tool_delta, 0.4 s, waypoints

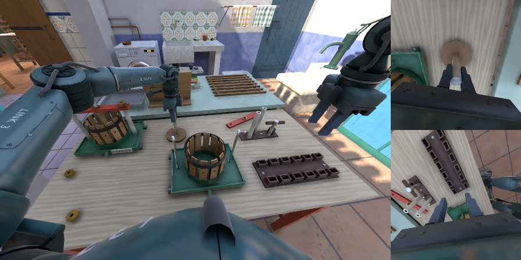R 349 239 279, 1 100 0, -13 0 -99, 44. L -103 388 502, -2 100 -1, 13 1 99, 20. Base. Head 7 43. Camera 509, 0 68 73, 100 0 0

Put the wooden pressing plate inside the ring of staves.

R500500500 L490487368500500500480 B500500500
